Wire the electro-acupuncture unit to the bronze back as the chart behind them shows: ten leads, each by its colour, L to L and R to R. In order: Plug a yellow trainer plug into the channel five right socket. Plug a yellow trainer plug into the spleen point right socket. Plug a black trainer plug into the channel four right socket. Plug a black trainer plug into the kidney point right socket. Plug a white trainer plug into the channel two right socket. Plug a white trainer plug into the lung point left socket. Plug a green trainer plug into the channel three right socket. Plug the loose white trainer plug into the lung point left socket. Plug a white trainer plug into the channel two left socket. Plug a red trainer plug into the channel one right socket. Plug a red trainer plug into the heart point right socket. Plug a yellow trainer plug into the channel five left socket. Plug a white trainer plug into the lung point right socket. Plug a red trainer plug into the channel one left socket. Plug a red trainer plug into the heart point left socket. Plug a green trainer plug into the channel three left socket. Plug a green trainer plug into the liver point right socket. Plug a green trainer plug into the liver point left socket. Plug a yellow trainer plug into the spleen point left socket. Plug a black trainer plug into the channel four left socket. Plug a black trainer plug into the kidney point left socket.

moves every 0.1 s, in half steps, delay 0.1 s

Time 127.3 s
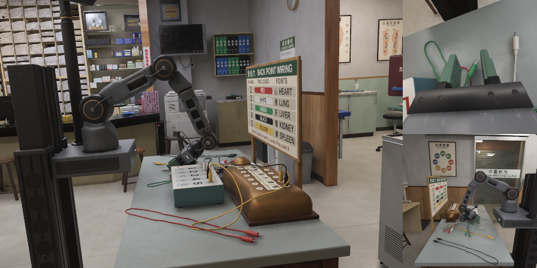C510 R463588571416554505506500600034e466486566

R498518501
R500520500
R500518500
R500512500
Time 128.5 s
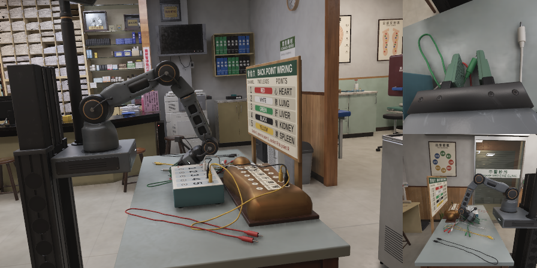C510 R465593569416554505506500600025e468491565

hold
hold
R500500500500500500475
hold
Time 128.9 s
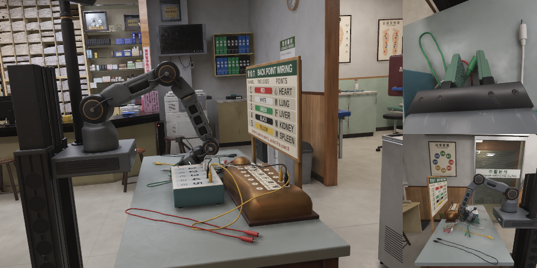C510 R466593569416554505506500600025e469491565

hold
hold
hold
hold
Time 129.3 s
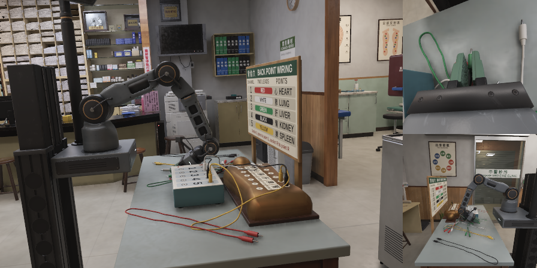C510 R466593569416554505506500600011e469491565

hold
hold
hold
R500482500
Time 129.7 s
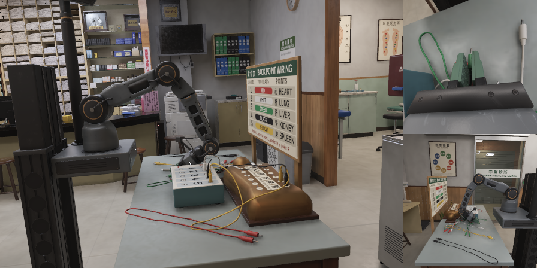C510 R466593569416554505506500600011e469491565

R502460499
R503434495499502493500
R508416488503506485500
R515414478515514470500
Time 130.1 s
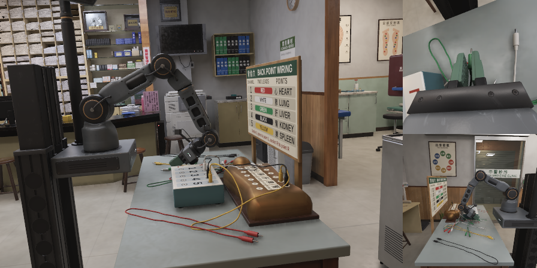C510 R467582568419558506507500600011e465484564

R524422469526520459500
R530436464531522452500
R531450462530520448500
R536460459525516442500
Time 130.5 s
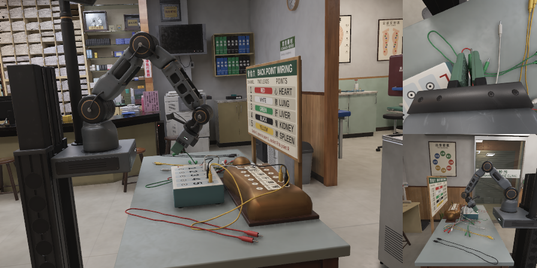C510 R472567561443577529517476596011e450464556

R538464455520514438500
R539468449512512437500
R541470445505510435500
R543474438495506435500
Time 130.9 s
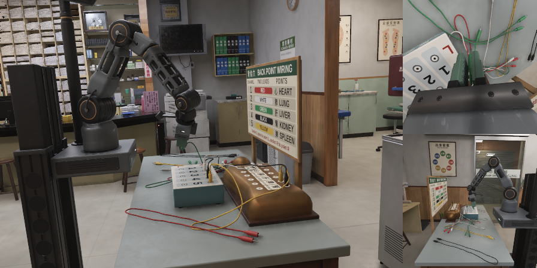C510 R480559550486589544510458590010e435454549

R545480431486504437500
R547488424476502440500
R548494419465498443500
R548508413456494454500
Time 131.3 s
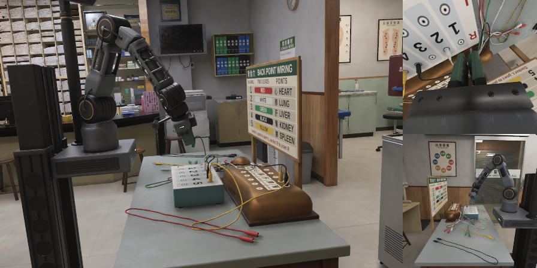C510 R490555535530590532494469595010e425449547

R549524410451494464500
R537544425464498483500
R523556449479500499500
R513550474492500503500
